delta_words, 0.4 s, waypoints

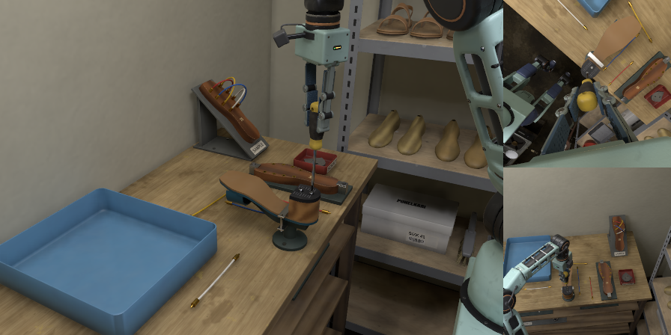R 134 338 892, 1 100 0, -48 0 88, 31. Base. Camera 657, 0 45 89, 100 0 0

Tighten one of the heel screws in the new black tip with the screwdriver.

R left 1 away 1 ccw 55 close 9
